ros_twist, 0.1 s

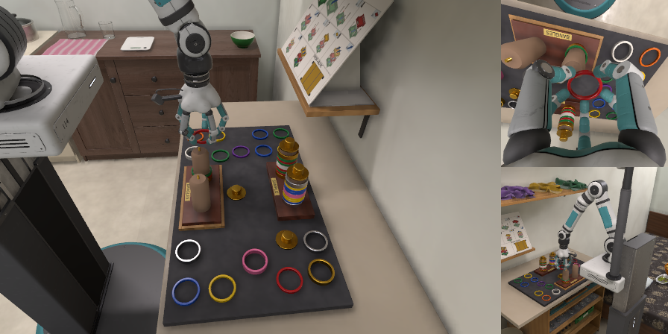R 427 80 1000, 1 0 -100, 68 73 1, 56, tips 0 -36 146, 34 -11 146, 22 30 146, -21 29 146, -33 -11 146. Base. Camera 473 -573 1464, 10 73 -67, 99 -11 3

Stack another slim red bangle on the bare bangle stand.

twist: {linear: {x: -0.033, y: -0.058, z: -0.013}, angular: {x: 0.00, y: 0.00, z: 0.00}}
gripper: {position: 0.052}
thumb: {thumb_x: 0.000, thumb_y: 0.000, thumb_z: 0.000}
index: {index_x: 0.000, index_y: 0.000, index_z: 0.000}
middle: {middle_x: 0.000, middle_y: 0.000, middle_z: 0.000}
ring: {ring_x: 0.000, ring_y: 0.000, ring_z: 0.000}
little: {little_x: 0.000, little_y: 0.000, little_z: 0.000}
cmd_vel: {linear: {x: 0.000, y: 0.000}, angular: {z: 0.00}}
